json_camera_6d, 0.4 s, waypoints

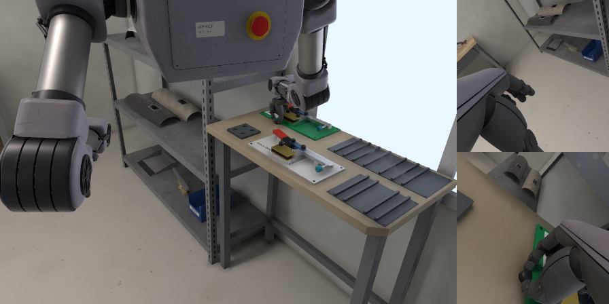R 211 -137 1509, 10 83 55, -41 -47 78, 3, tips 13 33 124, 21 59 125, 5 44 72, -11 40 64, -27 37 58. L -371 74 914, 0 87 49, 36 46 -82, 96, tips 15 12 123, 26 -105 124, 5 -106 125, -16 -106 122, -40 -102 103. Base. Camera 628, 0 -87 -49
{"right": {"position": [0.211, -0.137, 1.509], "rotation": [-0.907, 0.301, -0.293, -0.409, -0.470, 0.783], "gripper": 0.003, "thumb": [0.013, 0.033, 0.124], "index": [0.021, 0.059, 0.125], "middle": [0.005, 0.044, 0.072], "ring": [-0.011, 0.040, 0.064], "little": [-0.027, 0.037, 0.058]}, "left": {"position": [-0.371, 0.074, 0.914], "rotation": [0.934, -0.176, 0.312, 0.358, 0.455, -0.815], "gripper": 0.096, "thumb": [0.015, 0.012, 0.123], "index": [0.026, -0.105, 0.124], "middle": [0.005, -0.106, 0.125], "ring": [-0.016, -0.106, 0.122], "little": [-0.040, -0.102, 0.103]}, "base": [0.000, 0.000, 0.000]}

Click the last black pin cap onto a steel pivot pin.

{"right": {"position": [0.212, -0.165, 1.485], "rotation": [-0.923, 0.280, -0.266, -0.375, -0.485, 0.790], "gripper": 0.000, "thumb": [0.018, 0.051, 0.117], "index": [0.020, 0.041, 0.117], "middle": [0.005, 0.044, 0.067], "ring": [-0.011, 0.040, 0.059], "little": [-0.027, 0.037, 0.055]}, "left": {"position": [-0.371, 0.075, 0.914], "rotation": [0.934, -0.176, 0.312, 0.359, 0.455, -0.815], "gripper": 0.096, "thumb": [0.015, 0.012, 0.123], "index": [0.026, -0.105, 0.124], "middle": [0.005, -0.106, 0.125], "ring": [-0.016, -0.106, 0.122], "little": [-0.040, -0.102, 0.103]}, "base": [0.000, 0.000, 0.000]}
